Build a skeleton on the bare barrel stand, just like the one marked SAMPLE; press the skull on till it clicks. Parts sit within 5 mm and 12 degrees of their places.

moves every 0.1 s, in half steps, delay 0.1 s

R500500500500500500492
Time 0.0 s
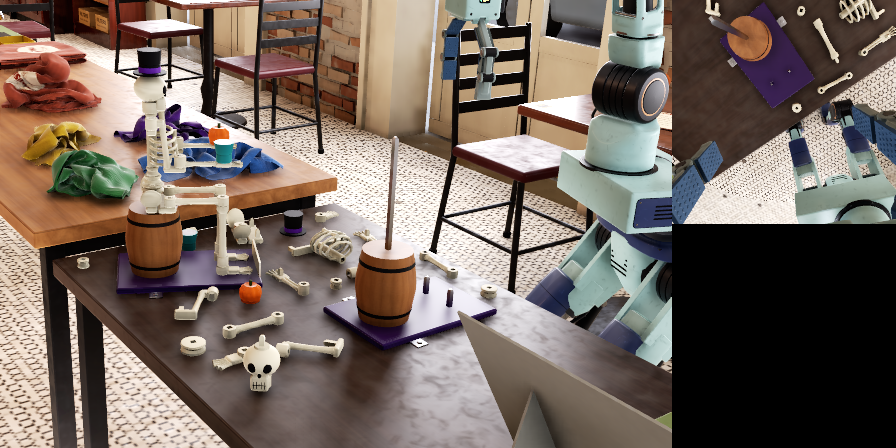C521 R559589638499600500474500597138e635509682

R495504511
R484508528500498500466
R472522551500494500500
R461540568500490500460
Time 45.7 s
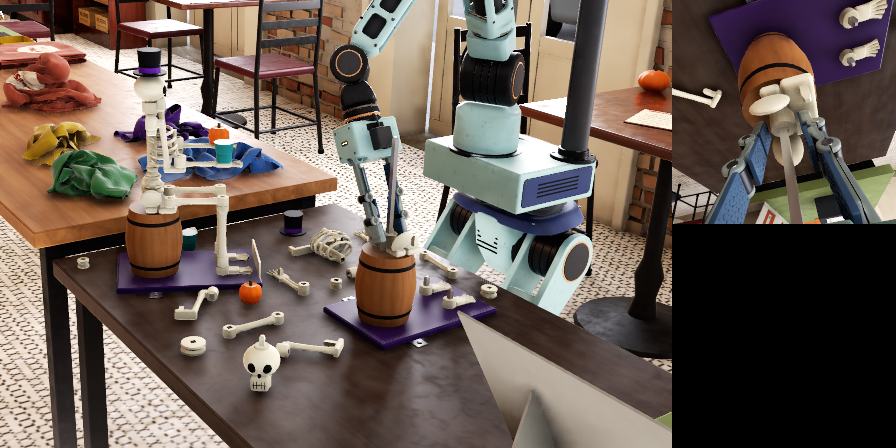C521 R529644618526589462581501558036e562517674

R469462543504508502489
R456462563506514505500
R443468581510520507500
R432474593512526506500
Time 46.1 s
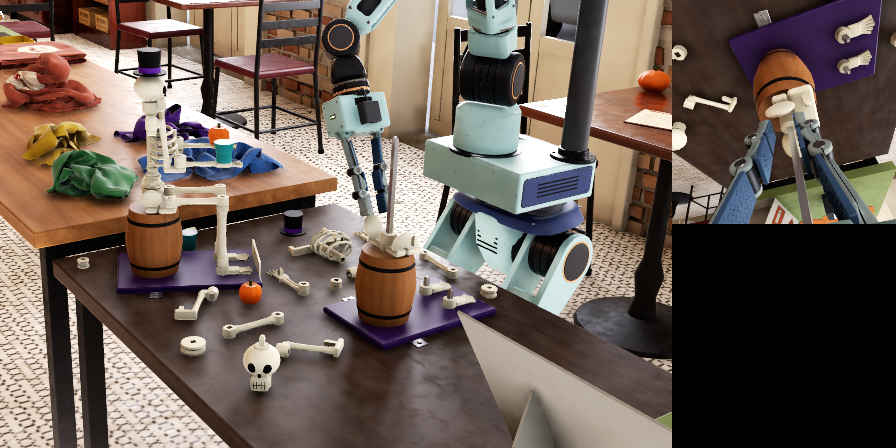C521 R522636628522590462585501553025e565513683

R428480596514530507500
R427484599516532508500
R428488598517532506500
R425490599516536504500
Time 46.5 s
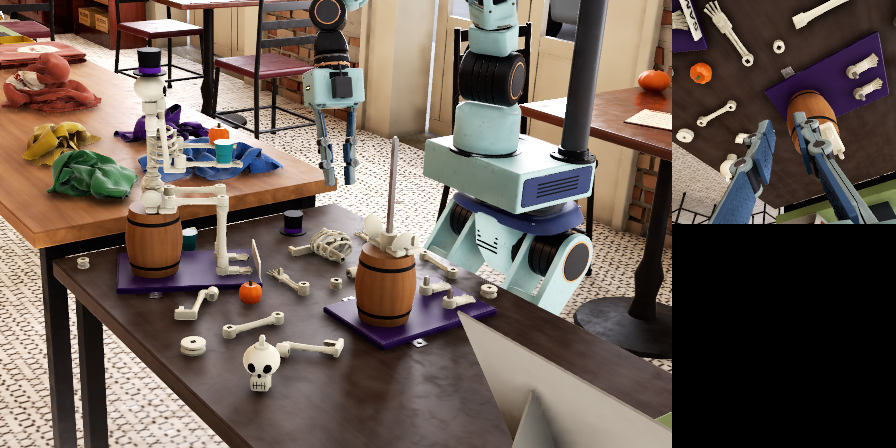C521 R506631649509594468594502533025e567511691

R423492598516538504500
R423494598513538505500
R422498595512538504500e469512477
R418502595510542503500
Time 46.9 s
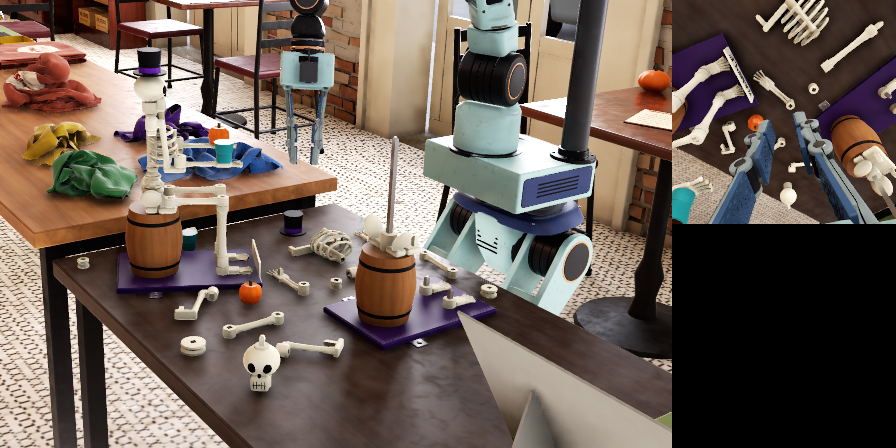C521 R490629670499597477600503507025e563511692

R417504592508542502500
R414508593505542503500
R411514589503540504500
R407522581502540505500
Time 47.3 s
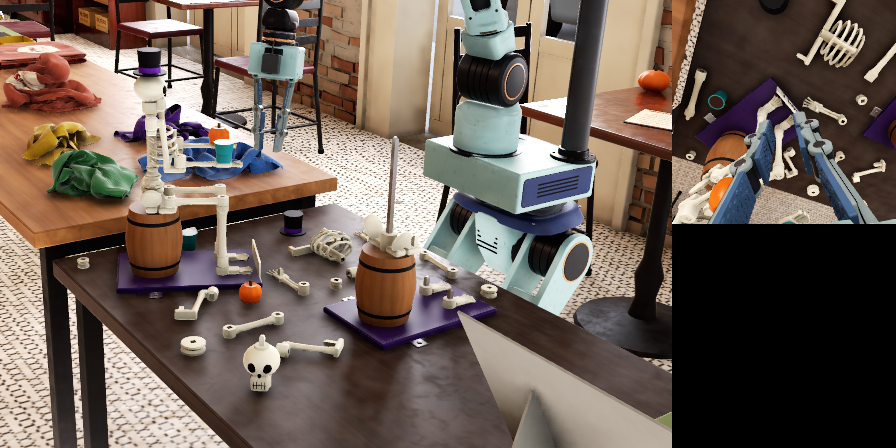C521 R472629691492598483597504476025e552516686

R405532571501540507500
R403546554500538509500
R403560536500536509500
R405574510500536509500
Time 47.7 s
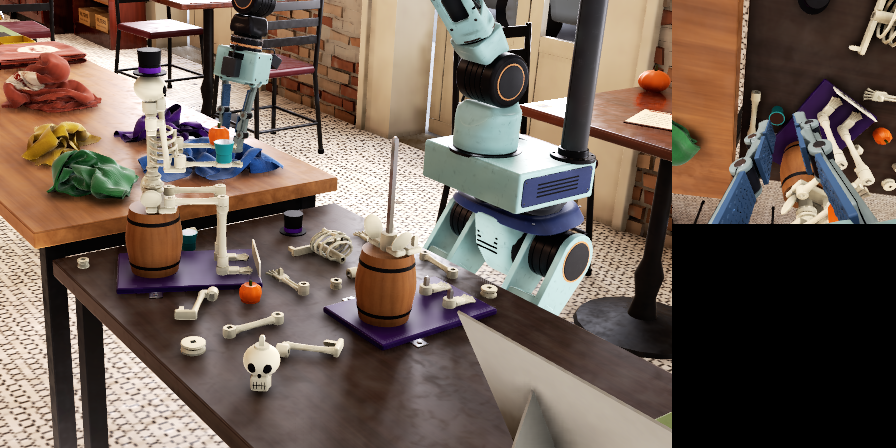C521 R452636706484598487586507449025e534527683

R411586486502534510500
R422590467503530511500
R432590456503528511500
R441586452502524510500
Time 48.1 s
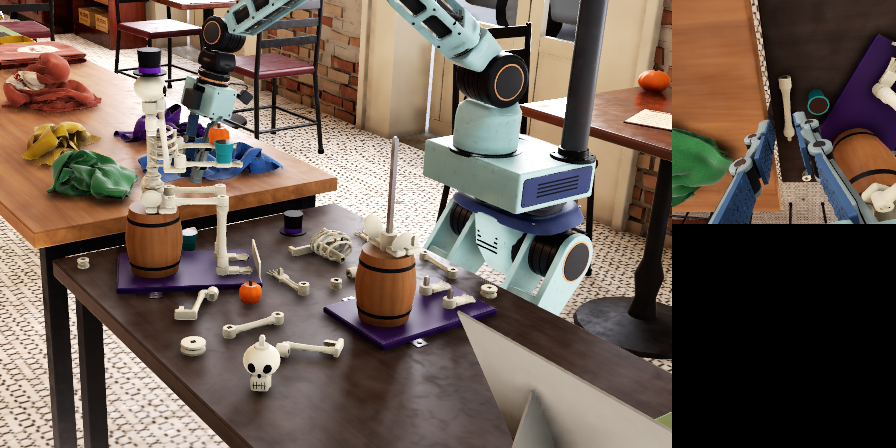C521 R433654705477597492570511429025e518542678

R450580452503518508500e472572459
R461564462502510505500
R472546472501506503500
R485524486
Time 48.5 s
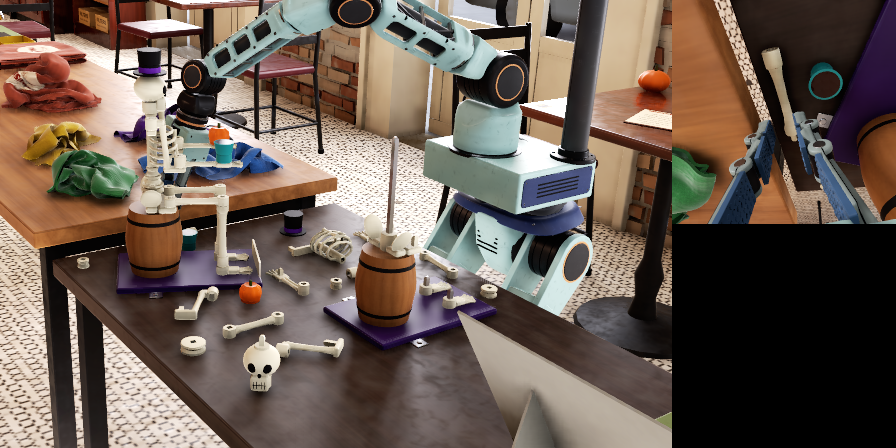C521 R422671696472596498559515420025e511558671

hold
hold
hold
R496518498499498502500
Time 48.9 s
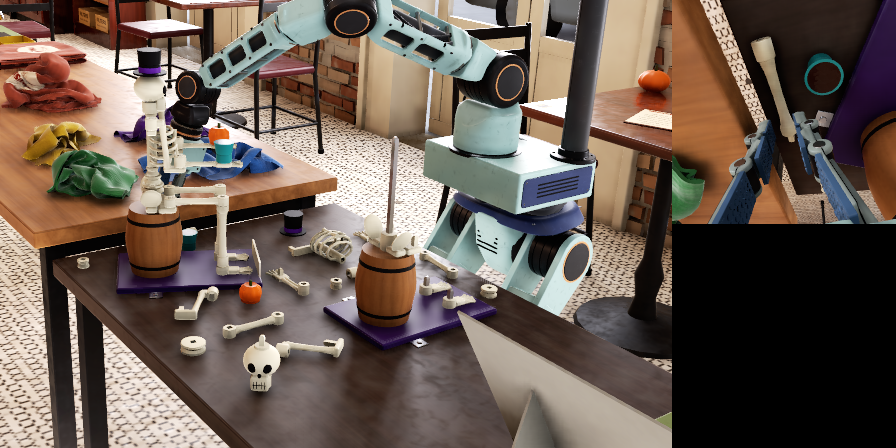C521 R420674695472596498557515420025e510561670

R495536497
R492540498497500501500
R492530498
R496514500
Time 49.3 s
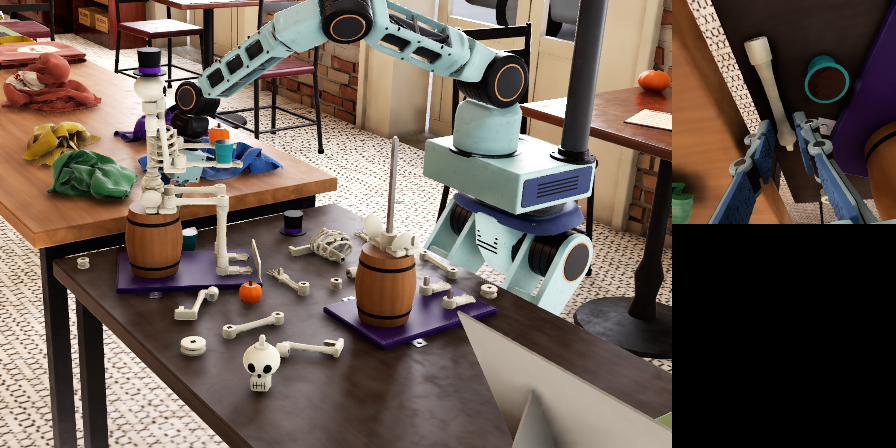C521 R419680694471596497558515420025e508564671

hold
hold
R500500500500500500489
hold
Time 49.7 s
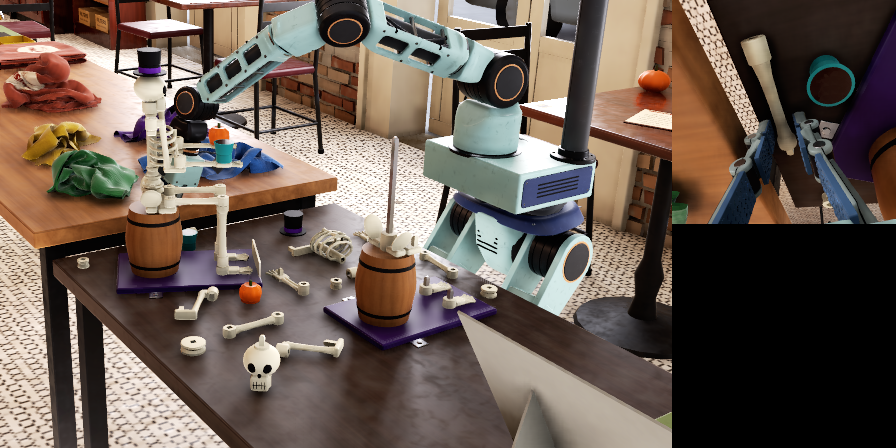C521 R418682694471596496558515420025e507565672

hold
hold
hold
hold
R502478501
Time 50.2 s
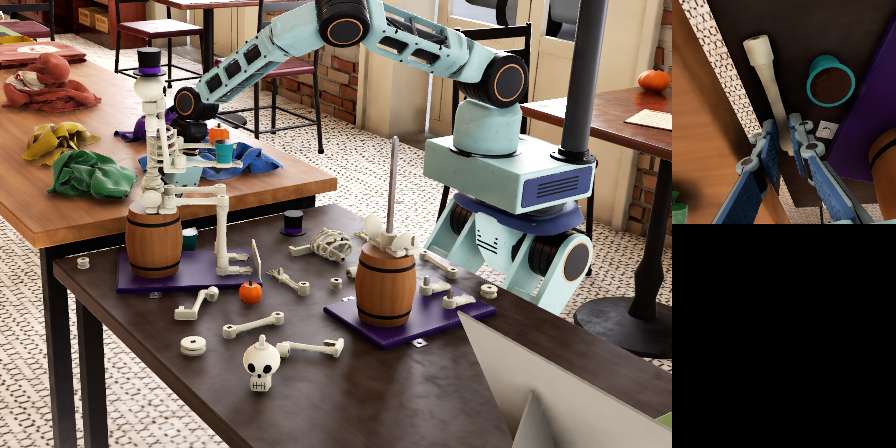C521 R418682694471596496558515420015e507565672

R504454502500498500500
R510426507500490500500
R519406512500482500500
R526390520500476500500
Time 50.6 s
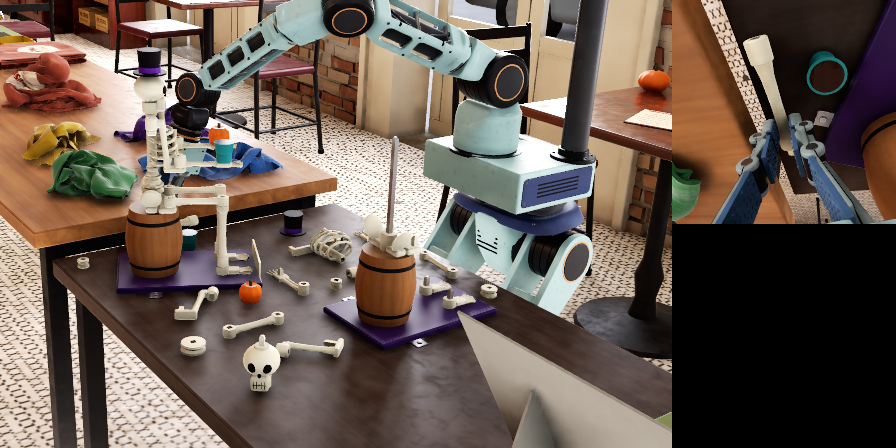C521 R419673695471596495560515422015e510559673

R530382520499472497500e539426525
R533380519499468497500e542430528
R535384511499466497500e543434531
R541384503499464497500e545438530
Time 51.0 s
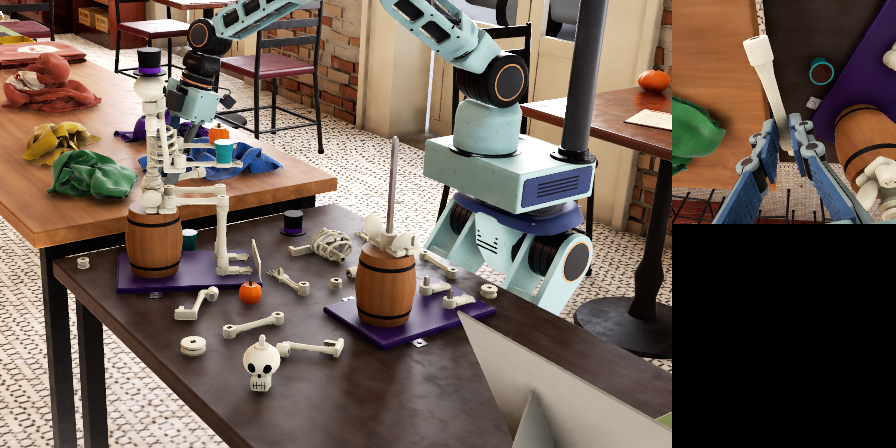C521 R425648699472595489575515435015e519542678

R547382495499460497500e552440526
R556394479500458496500
R562398462500456496500
R570410446500454496500
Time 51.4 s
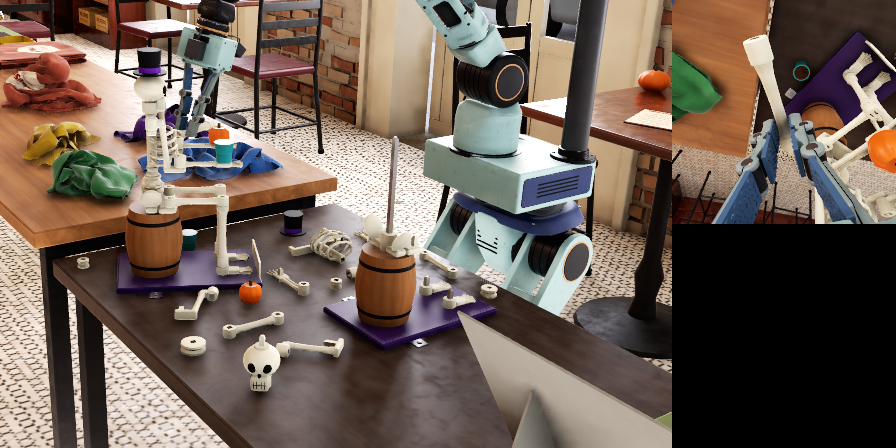C521 R436623698477596482590514459015e531529683

R575424433500452496500
R578442418500450496500
R578454410500448496500
R578466405500448496500
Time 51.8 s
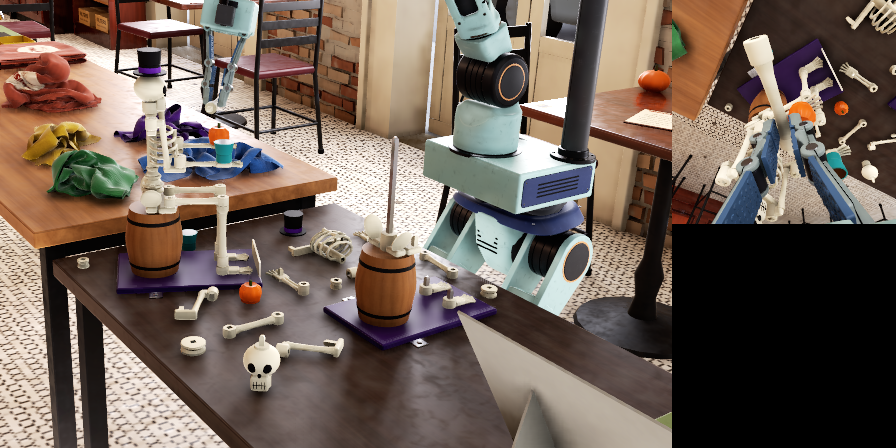C521 R451606684486596476599512493015e545519686

R579476403500448496500
R581488400500446496500
R580498401500446496500
R580506401502446496500
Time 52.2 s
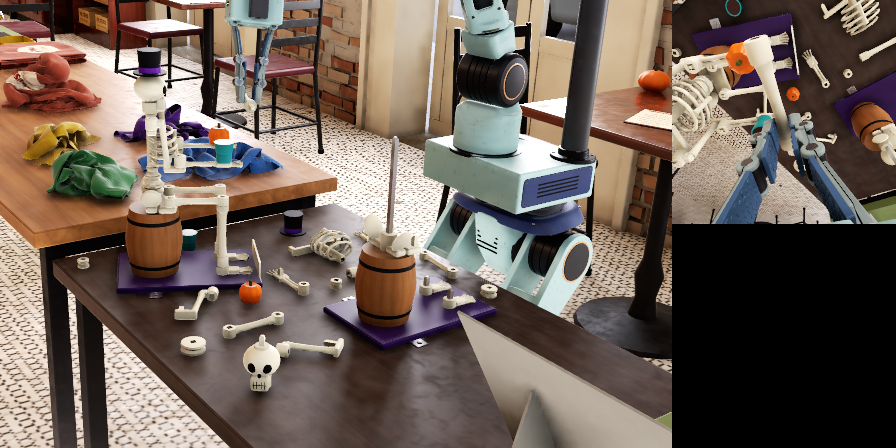C521 R468601664498596474595510531015e555515688

R579512403502448496500
R580522401502446496500
R575528406502446496500
R573534409502448496500
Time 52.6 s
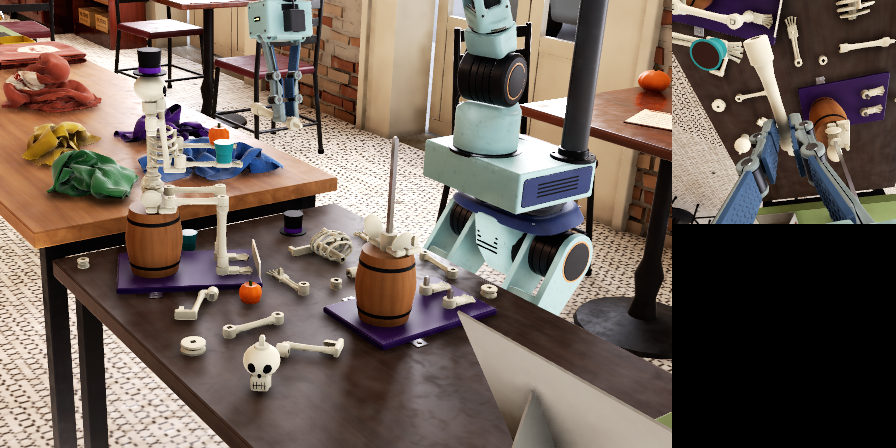C521 R486604642510597477575508566015e560514685

R574542408501448498500
R572548411501448498500e502516452
R573554414501448498500e501522445
R571558417501450498500
